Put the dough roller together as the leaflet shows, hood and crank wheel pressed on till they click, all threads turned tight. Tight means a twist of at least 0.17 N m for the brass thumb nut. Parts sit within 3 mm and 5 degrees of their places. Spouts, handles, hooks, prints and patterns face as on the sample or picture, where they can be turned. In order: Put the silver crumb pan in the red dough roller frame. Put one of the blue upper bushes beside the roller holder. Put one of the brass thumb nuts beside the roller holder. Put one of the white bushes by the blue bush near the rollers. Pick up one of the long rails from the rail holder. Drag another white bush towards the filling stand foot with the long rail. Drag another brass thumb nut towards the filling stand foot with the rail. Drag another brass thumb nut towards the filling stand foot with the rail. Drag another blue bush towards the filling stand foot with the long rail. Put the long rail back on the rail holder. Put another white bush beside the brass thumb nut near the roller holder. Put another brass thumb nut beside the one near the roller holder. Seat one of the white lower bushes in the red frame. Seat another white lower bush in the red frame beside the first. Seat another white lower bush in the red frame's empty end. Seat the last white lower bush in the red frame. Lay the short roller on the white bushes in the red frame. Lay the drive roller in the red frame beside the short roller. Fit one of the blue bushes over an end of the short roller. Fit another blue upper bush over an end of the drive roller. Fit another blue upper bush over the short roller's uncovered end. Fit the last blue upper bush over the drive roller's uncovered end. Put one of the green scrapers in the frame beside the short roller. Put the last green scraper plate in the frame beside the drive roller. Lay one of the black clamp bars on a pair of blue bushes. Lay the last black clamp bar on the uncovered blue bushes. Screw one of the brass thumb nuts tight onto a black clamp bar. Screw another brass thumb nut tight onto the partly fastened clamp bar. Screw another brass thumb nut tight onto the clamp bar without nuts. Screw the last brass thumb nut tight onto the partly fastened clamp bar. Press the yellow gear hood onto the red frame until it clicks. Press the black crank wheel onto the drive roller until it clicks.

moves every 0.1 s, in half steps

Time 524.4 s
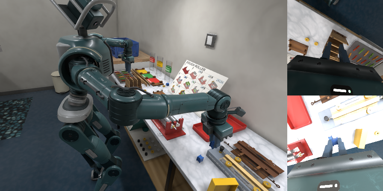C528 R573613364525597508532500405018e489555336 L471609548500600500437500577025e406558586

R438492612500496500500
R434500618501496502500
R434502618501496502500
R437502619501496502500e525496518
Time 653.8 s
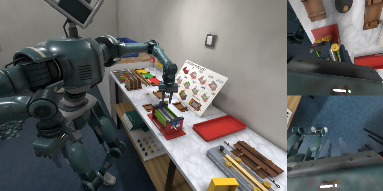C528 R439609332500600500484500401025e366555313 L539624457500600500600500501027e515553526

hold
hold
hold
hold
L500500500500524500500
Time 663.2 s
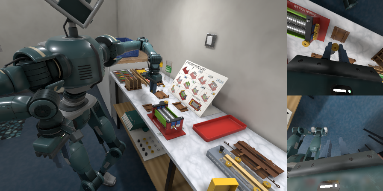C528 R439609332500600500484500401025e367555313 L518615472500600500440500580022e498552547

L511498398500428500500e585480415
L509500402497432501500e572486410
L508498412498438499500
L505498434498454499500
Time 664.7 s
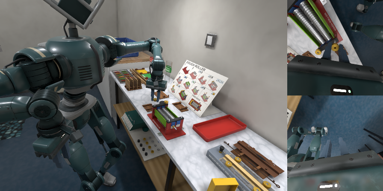C528 R439609332500600500484500401025e366556313 L520617449500600500407500537022e517549522

L501524498
L501520498
L500516500
L500514500
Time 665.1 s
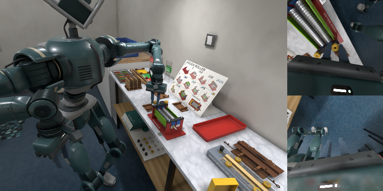C528 R439609332500600500484500401025e366556313 L520621449500600500407500537022e518551522

L500510500
L500506500
hold
hold
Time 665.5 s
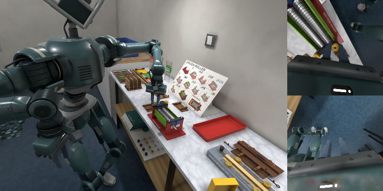C528 R439609332500600500484500401025e366556313 L520623449500600500407500537022e518552522

hold
L500502500500530500500
L500504500500562500500
L500506500500588500500e501498498
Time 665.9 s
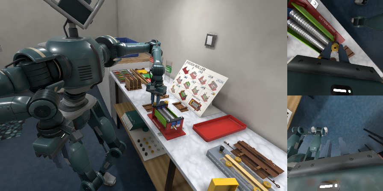C528 R439609332500600500484500401025e366556313 L521623449500600500422500562022e518552522

L500506500500606500500
L500508500500616500500
L500508500500618500500e501496498
L500508500500620500500e501492496
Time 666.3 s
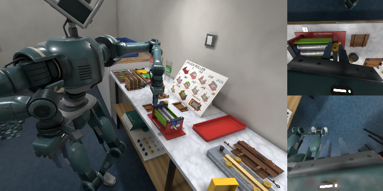C528 R439609333500600500484500401025e366555313 L520623449500600500493500600022e518551522

L500508500500618500500
L500508500500618500500
L502508501501618498500
L503508499501618498500e501496496
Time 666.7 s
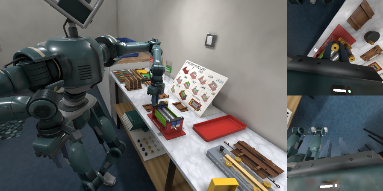C528 R439609333500600500484500401025e366555313 L520623449500600500571500571022e518550522

L501508498500620500500e502496494
L501508498500620500500e501494496
L501508498500618500500
L501508498500618500500
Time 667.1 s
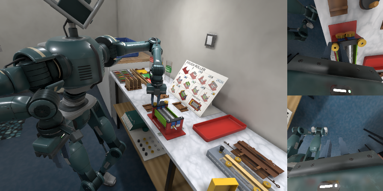C528 R439609333500600500484500401025e367556313 L521623449500600500600500493022e518549521

L501508498500618500500
L501508498500618500500
L499508496500620500500e503496492
Re500496500 L499508497500620500500e502494494
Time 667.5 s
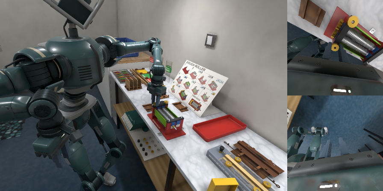C528 R439609333500600500484500401025e366556313 L521623449500600500559500420022e518549521

L499508497500618500500e503496492
L499508497500618500500
L499508497500618500500
L499508497500618500500
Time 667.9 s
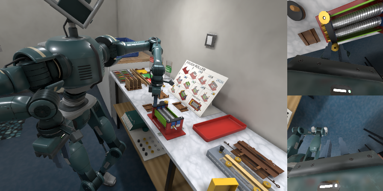C528 R439609333500600500484500401025e366555313 L521624449500600500479500402022e518548521

L499508497500620500500e502496494
L497508497500620500500
L498508499501616498500
L498508499501600498500
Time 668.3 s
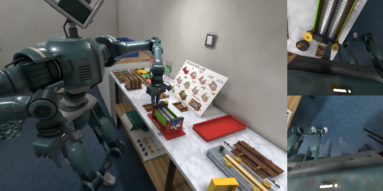C528 R439609332500600500484500401025e366555313 L521624449500600500413500451022e518547520

L498508499500578500511
L498508499500544500500
L500502500500516500500
hold
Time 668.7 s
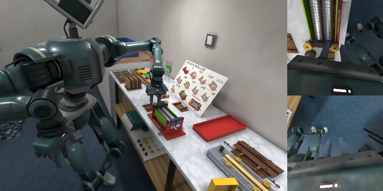C528 R439609332500600500484500401025e366555313 L520625449500600500403500476033e518548520

L500498500500494500500
L500500500500472500500e501494498
L500500500500444500500
L500500500500416500500
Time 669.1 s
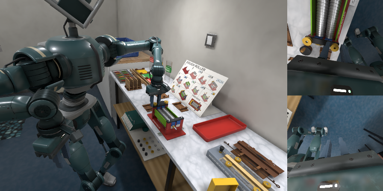C528 R439609332500600500484500401025e366555313 L521624449500600500413500451033e518547520

L500500500500396500500
L500500500500388500500e500500500
L500500500500386500500
L500500500500386500500
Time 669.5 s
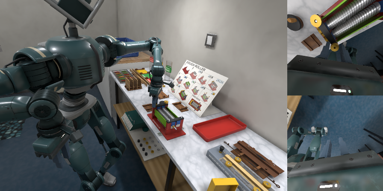C528 R439609332500600500484500401025e366555313 L520624449500600500475500403033e518548520

L500498500500384500500
L500500500500384500500e500498500
L500500500498386499500
L500500500498386499500
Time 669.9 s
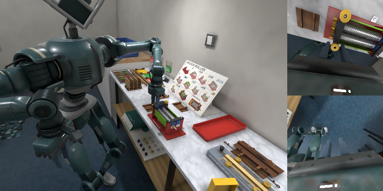C528 R439609332500600500484500401025e366556313 L521624449500600500555500416033e518548520

L500498500499386502500
L500500500499386502500e501498498
L500500500500384500500
L500500500500386500500
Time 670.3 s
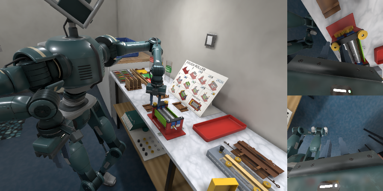C528 R439609332500600500484500401025e366555313 L520624449500600500599500484033e518549521

L500500500500386500500
L502498501500386500500
L500500500500386500500e500498500
L500500500500386500500
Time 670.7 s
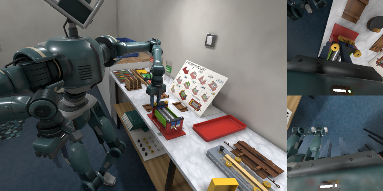C528 R439609332500600500484500401025e366555313 L521624449500600500578500562033e518550521

L500498500500386500500
L500498500500386500500
L500500500500386500500e501498498
L500500500500384500500
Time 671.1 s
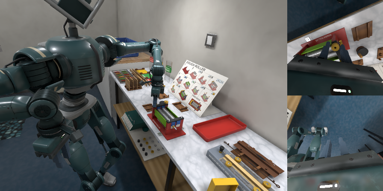C528 R439609332500600500484500401025e366555313 L521624449500600500507500600033e518550521

L500500500500386500500
L500500500500386500500
L500500500500388500500
L500498500500404500500e500496500
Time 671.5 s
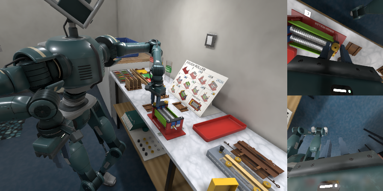C528 R439609332500600500484500401025e366555313 L521624449500600500433500574033e518551521

L499500502500426500467
L500500500500458500500
hold
L500500500500498500500
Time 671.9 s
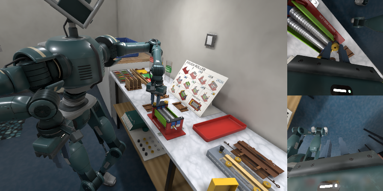C528 R439609332500600500484500401025e366555313 L521623449500600501416500554023e518551521

hold
hold
L500500500500528500500
L500500500500558500500
L500500500500586500500
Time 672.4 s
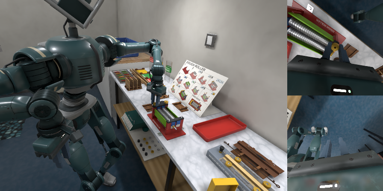C528 R439609332500600500484500401025e366555313 L521624449500600500434500575023e518551521

L500500500500602500500
L500500500500612500500e500492500
L500500500500614500500
L502500501500616500500
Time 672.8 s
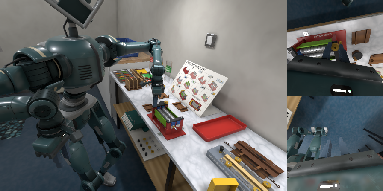C528 R439609332500600500484500401025e366555313 L521624449500600500508500600023e518550521

L503500499500616500500
L503500499500614500500e501496498
L503500499500614500500
L503500499501614498500
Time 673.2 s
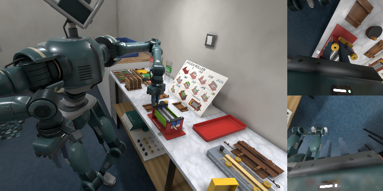C528 R439609332500600500484500401025e366555313 L521624449500600501579500561023e518550521

L501500498499614497500e500492500
L501500498498614499500
L501500498500616500500
L501500498501614498500
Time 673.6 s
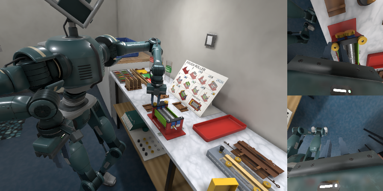C528 R439609333500600500484500401025e366555313 L521624449500600500599500483023e518549521

L501500496501614498500e502492494
L501500496500614500500
L501500498500616500500
L499500497498614499500
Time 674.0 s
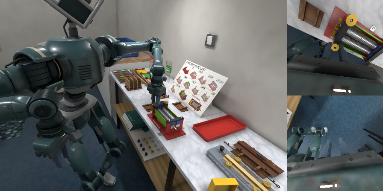C528 R439609333500600500484500401025e366555313 L521624449500600501554500416023e518548521

L499500497500614500500
L499500497500614500500e501494496
L499500497500616500500
L499500497500614500500
